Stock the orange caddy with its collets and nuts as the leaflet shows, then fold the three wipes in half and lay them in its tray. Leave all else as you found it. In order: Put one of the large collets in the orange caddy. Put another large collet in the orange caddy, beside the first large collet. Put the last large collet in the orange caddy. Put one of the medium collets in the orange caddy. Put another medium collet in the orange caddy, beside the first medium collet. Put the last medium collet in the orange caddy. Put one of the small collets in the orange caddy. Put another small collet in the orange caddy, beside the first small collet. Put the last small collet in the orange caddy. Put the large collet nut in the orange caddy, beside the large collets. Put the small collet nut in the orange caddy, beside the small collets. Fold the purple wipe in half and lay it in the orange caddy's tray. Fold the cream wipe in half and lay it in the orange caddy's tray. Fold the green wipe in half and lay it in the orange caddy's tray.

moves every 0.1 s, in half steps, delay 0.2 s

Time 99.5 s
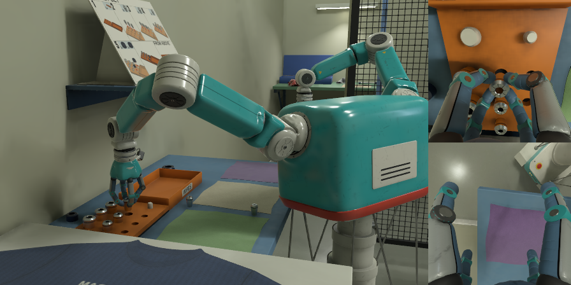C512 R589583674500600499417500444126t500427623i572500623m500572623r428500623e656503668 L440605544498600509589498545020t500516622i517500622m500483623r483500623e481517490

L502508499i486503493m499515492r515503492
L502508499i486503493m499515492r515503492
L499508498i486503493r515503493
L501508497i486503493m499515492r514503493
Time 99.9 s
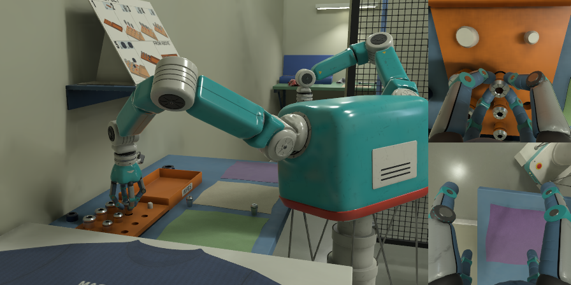C512 R589583674500600499417500444126t500427623i572500623m500572623r428500623e656503668 L440607544498600509589498545020t500516622i517500622m500483623r483500623e480518490

L502508499i486503493m499515492r514503493
L502508499i486503493m499515492r515503492
L500508500i486503493m499515493r515503493
L500506500i486503493m499515493r515503493
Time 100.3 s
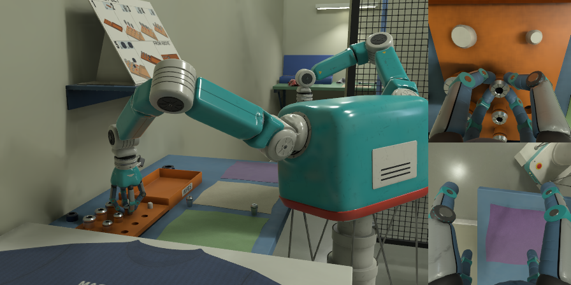C512 R589583674500600499417500444126t500427623i572500623m500572623r428500623e656503668 L440610544498600509589498545020t500516622i517500622m500483623r483500623e479519490

L502496499i486503494m499515493r514503493
Li486503494m499515493r514503493
Li486503493m499515492r514503493
Li486503493r514503493
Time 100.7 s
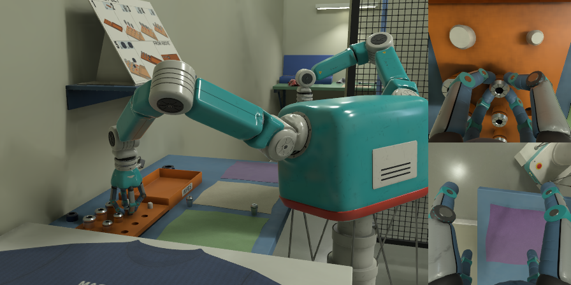C512 R589583674500600499417500444126t500427623i572500623m500572623r428500623e656503668 L440610544498600509589498545020t500516622i517500623m500483623r483500623e479520490

Li486503493r514503493
Li486503493m499515493r514503493
L499498498t500491495i488502494m499513494r512502494
Lt500496498i495501498m500506498r505501498
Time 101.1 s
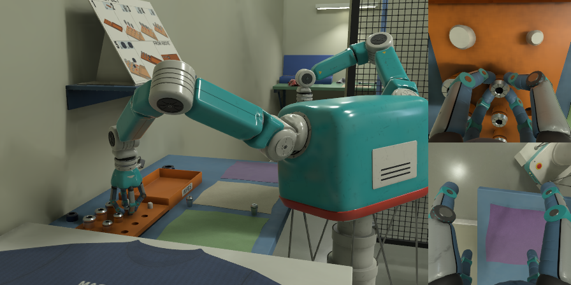C512 R589583674500600499417500444126t500427623i572500623m500572623r428500623e656503668 L440610544498600509589498545020t500516622i517500623m500483623r483500623e479520490

Lt500501500i501500500m500499500r499500500
Lt500502500i502500500m500498500r498500500
Lt500503500i503500500m500497500r497500500
Lt500503500i504500500m500496500r496500500
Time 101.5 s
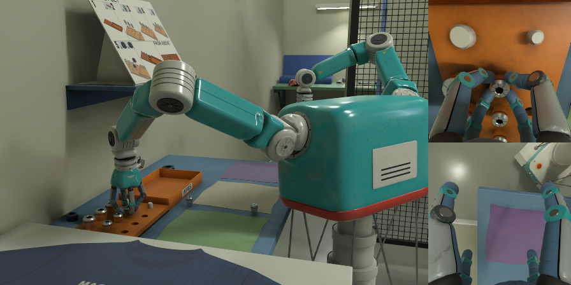C512 R589583674500600499417500444126t500427623i572500623m500572623r428500623e656503668 L440610544498600509589498545022t500518622i518500623m500482623r482500623e479520490

Lt500505500i506500500m500494500r494500500
Lt500504501
hold
Lm500498500
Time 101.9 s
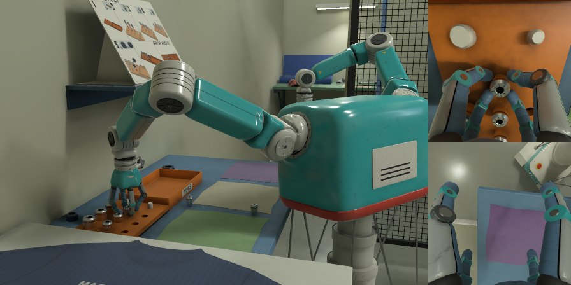C512 R589583674500600499417500444126t500427623i572500623m500572623r428500623e656503668 L440610544498600509589498545032t500523622i523500623m500478623r477500623e479520490

Lt500501500
hold
hold
hold
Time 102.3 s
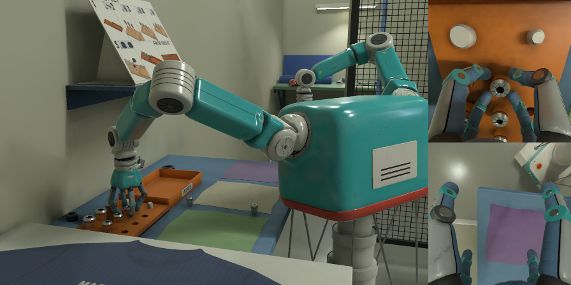C512 R589583674500600499417500444126t500427623i572500623m500572623r428500623e656503668 L440610544498600509589498545036t500525623i525500623m500475623r475500623e479520490

L502494499t500498499i498500499m500503499r503500499
L502488499t500495498i493500497m500508497r508500497
L500478500t500498499i498500499m500503499r503500499
L501470502498500501500t500496499i494500498m500506498r505500498
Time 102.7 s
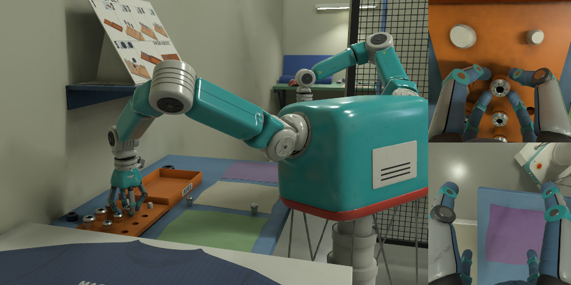C512 R589583674500600499417500444126t500427623i572500623m500572623r428500623e656503668 L440610544498600509589498545034t500524623i524500622m500476623r476500623e479520490

L499466510t500502502i503500502m500496502r496500502
L497466521
L492478540t500503501
L489490557497500499500
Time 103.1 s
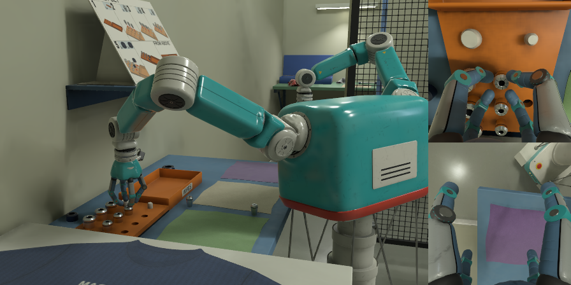C512 R589583674500600499417500444126t500427623i572500623m500572623r428500623e656503668 L440604546497600508589498545029t500522623i521500622m500479622r479500622e480518490

L486498568
L485500573498500501500i501500500
L486500575
L486498575498500501500
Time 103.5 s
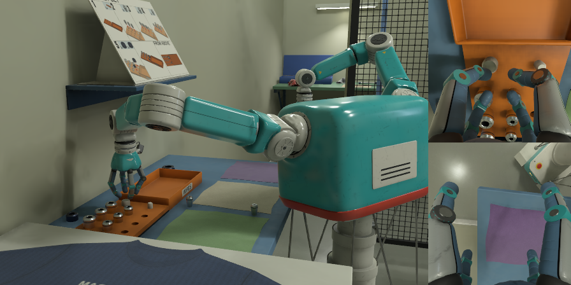C512 R588583674500600499417500444126t500427623i572500623m500572623r428500623e656503668 L437602559498600507589499545034t500524623i523500623m500476623r476500623e473531492

L486498575497500502500
L486498575
L487498577498500501500
L487500577498500501500
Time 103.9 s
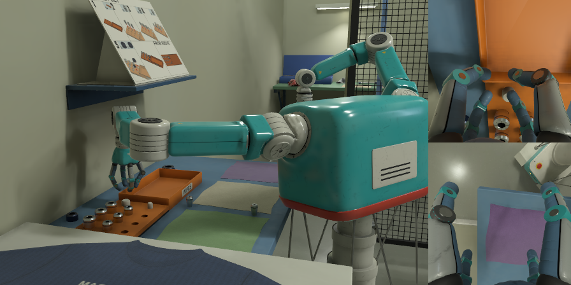C512 R589583674500600499417500444126t500427623i572500623m500572623r428500623e656503668 L434603576497600505589500545035t500524623i524500623m500476623r476500623e464551504

L487500577498500501500
L486498575498500501500
L487500570
L490502566498502501500
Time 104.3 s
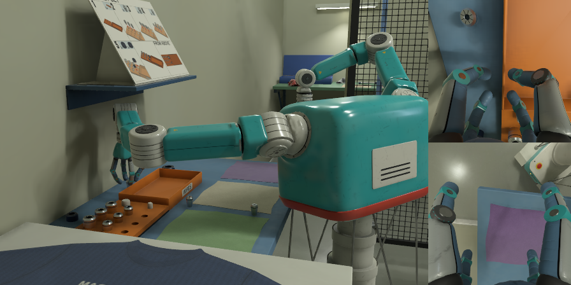C512 R588583674500600499417500444126t500427623i572500623m500572623r428500623e656503668 L431603593497600503589501545035t500524623i524500623m500476623r476500623e460559522

L492504558
L493504549499500503500
L496504538
L499504529
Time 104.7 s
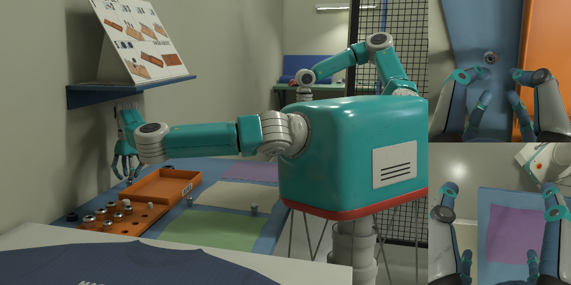C512 R588583674500600499417500444126t500427623i572500623m500572623r428500623e656503668 L429604607497600502589502545035t500524623i524500623m500476623r476500623e461561539

L500504519500500500500
L499500510
L499498503
hold
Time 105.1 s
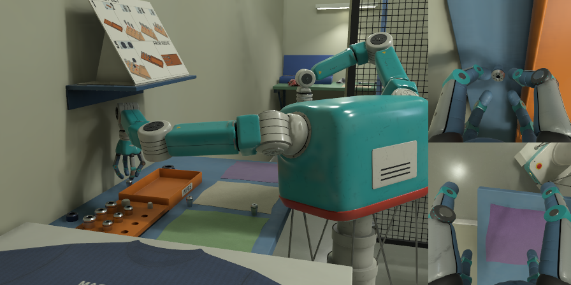C512 R588583674500600499417500444126t500427623i572500623m500572623r428500623e656503668 L428605612496600502589503545035t500524623i524500623m500476623r476500623e462562547

hold
L500500500
L500502500
L500506500
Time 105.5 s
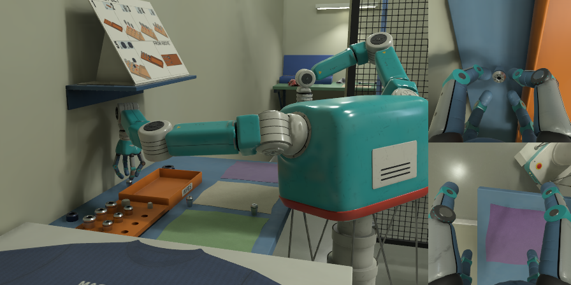C512 R588583674500600499417500444126t500427623i572500623m500572623r428500623e656503668 L428606613496600502589503545035t500524623i524500623m500476623r476500623e462562548

L500510500
L500514500
L500516500
L501516497
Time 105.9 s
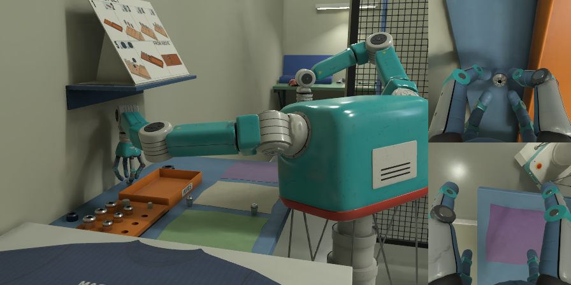C512 R588583674500600499417500444126t500427623i572500623m500572623r428500623e656503668 L428608613496600502589503545035t500524623i524500623m500476623r476500623e463562548

L501512497
L502506499
L502504499
hold
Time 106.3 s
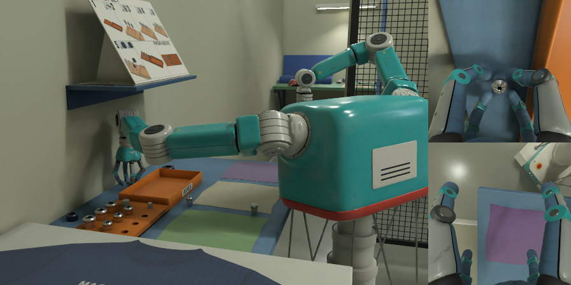C512 R588583674500600499417500444126t500427623i572500623m500572623r428500623e656503668 L428612613496600502589503545035t500524623i524500623m500476623r476500623e463564548

hold
L500496500t500496500i496500500m500504500r504500500
Lt500488500i488500500m500512500r512500500
Lm500512500r512500500
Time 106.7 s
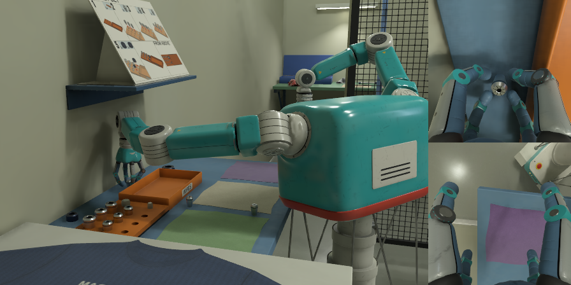C512 R588583674500600499417500444126t500427623i572500623m500572623r428500623e656503668 L428612613496600502589503545033t500523623i524500623m500477623r477500623e463565548

Lt500497500i497500499m500503499r503500499
Lt500496498i493500497m500508496r508500496
Lt500492495i489500494m500513493r512500493
Lt500491495i488500494m500514493r513500493
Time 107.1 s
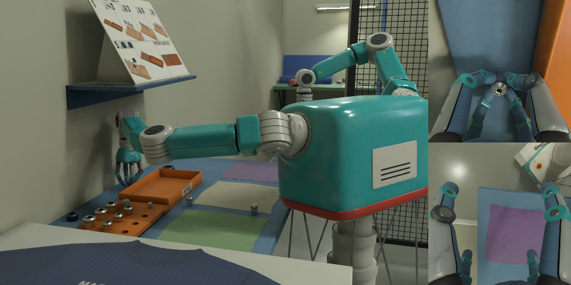C512 R588583674500600499417500444126t500427623i572500623m500572623r428500623e656503668 L428612613496600502589503545018t500515623i515500623m500484623r485500623e463564548

Lm500512494r512500494
hold
hold
hold
hold
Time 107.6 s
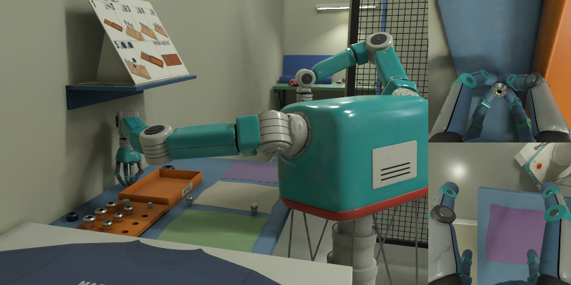C512 R588583674500600499417500444126t500427623i572500623m500572623r428500623e656503668 L428612613496600502589503545015t500514622i514500622m500486623r486500622e463564548

hold
hold
hold
hold
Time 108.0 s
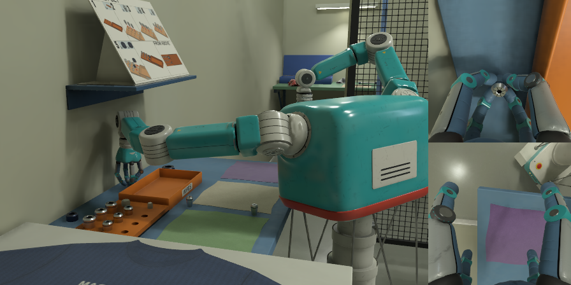C512 R588583674500600499417500444126t500427623i572500623m500572623r428500623e656503668 L428612613496600502589503545015t500514622i514500622m500486623r486500622e463564548

L502492499
L502486499
L502478496
L502470496
